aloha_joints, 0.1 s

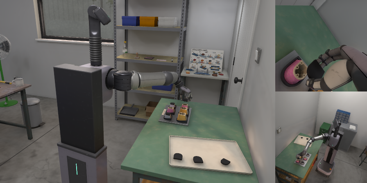R joints 87 41 79 54 58 81 -83, 616 -389 917, -1 -2 -100, 21 -98 2, 33, tips 13 12 105, 19 59 105, 5 57 106, -8 35 51. Torso joints 798. Base. Camera -926 -713 1505, 86 40 -33, 43 -90 2
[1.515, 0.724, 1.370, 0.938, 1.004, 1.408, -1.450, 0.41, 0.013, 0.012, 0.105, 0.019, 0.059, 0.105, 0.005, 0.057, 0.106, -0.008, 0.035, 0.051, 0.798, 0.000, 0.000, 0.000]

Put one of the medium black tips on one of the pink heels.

[1.491, 0.672, 1.369, 0.844, 1.008, 1.347, -1.490, 0.23, 0.012, 0.016, 0.105, 0.020, 0.057, 0.105, 0.005, 0.054, 0.104, -0.008, 0.035, 0.050, 0.798, 0.000, 0.000, 0.000]
